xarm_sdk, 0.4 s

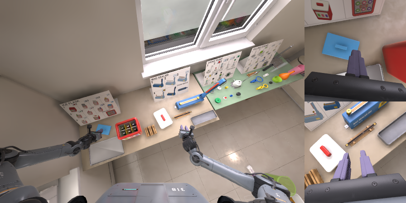R 323 -260 208, 63 -11 -77, -17 -99 0, 26. L 300 450 144, 46 -5 -89, -6 -100 3, 0. Base. Head 0 69. Camera 216 0 1073, 36 0 -93, 0 -100 0
right.set_servo_cartesian([323.4, -260.4, 207.8, 179.9, -39.8, -9.7])
right.set_gripper_position(235)
left.set_servo_cartesian([300.1, 450.1, 144.2, 178.2, -27.3, -2.4])
left.set_gripper_position(0)
base.move(0.0, 0.0, 0.0)
head.move(0.1, 68.7)

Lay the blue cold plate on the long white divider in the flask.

right.set_servo_cartesian([323.0, -260.3, 207.5, 179.9, -39.8, -9.7])
left.set_servo_cartesian([301.0, 497.0, 102.3, 179.7, -34.4, -8.3])
left.set_gripper_position(4)
